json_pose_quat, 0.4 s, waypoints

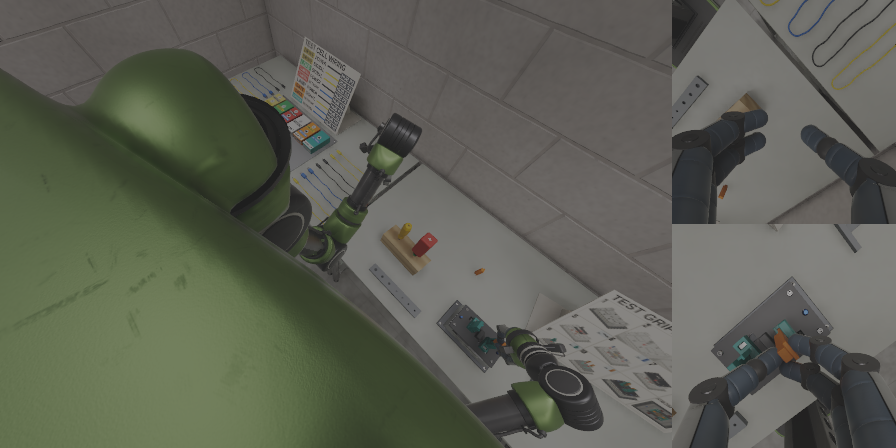R 409 -294 160, 19 -14 -97, -58 -82 0, 0, tips 0 -10 145, 12 12 147, -12 2 144. L 492 292 301, 0 0 -100, 77 64 0, 29, tips 0 24 145, 12 -22 146, -12 -23 147. Base. Camera 73 46 888, 29 33 -90, 75 -66 0
{"right": {"position": [0.409, -0.294, 0.160], "rotation": [0.039, 0.946, -0.301, 0.115], "gripper": 0.000, "thumb": [0.000, -0.010, 0.145], "index": [0.012, 0.012, 0.147], "middle": [-0.012, 0.002, 0.144]}, "left": {"position": [0.492, 0.292, 0.301], "rotation": [0.003, 0.422, 0.906, -0.001], "gripper": 0.029, "thumb": [0.000, 0.024, 0.145], "index": [0.012, -0.022, 0.146], "middle": [-0.012, -0.023, 0.147]}, "base": [0.000, 0.000, 0.000]}

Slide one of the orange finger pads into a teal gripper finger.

{"right": {"position": [0.411, -0.293, 0.158], "rotation": [0.052, 0.950, -0.300, 0.071], "thumb": [0.000, -0.003, 0.143], "index": [0.012, 0.000, 0.142]}, "left": {"index": [0.012, -0.023, 0.146], "middle": [-0.012, -0.023, 0.146]}}
